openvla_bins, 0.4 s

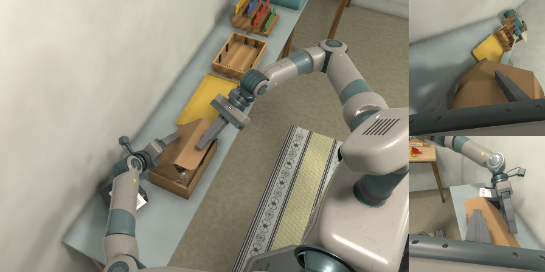R -8 29 1231, -64 75 15, -63 -63 45, 0. L -136 32 1372, 37 -26 89, 65 -62 -45, 93. Camera 1242, 0 -58 -82

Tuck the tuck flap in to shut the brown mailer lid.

126 131 134 128 128 129 0 128 128 128 127 129 127 185
